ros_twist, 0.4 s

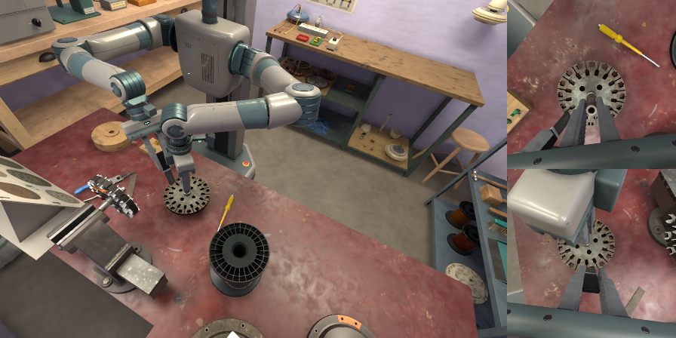R 601 195 131, 12 41 -90, 92 -40 -6, 25. L 612 287 103, 0 0 -100, 61 79 0, 18. Base. Camera 961 637 747, -62 -22 -75, -46 88 13

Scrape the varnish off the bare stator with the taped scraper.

right_twist: {linear: {x: -0.002, y: 0.001, z: -0.003}, angular: {x: 0.00, y: 0.00, z: 0.00}}
right_gripper: {position: 0.016}
left_twist: {linear: {x: 0.001, y: 0.001, z: -0.006}, angular: {x: 0.00, y: 0.00, z: 0.02}}
left_gripper: {position: 0.000}
cmd_vel: {linear: {x: 0.000, y: 0.000}, angular: {z: 0.000}}
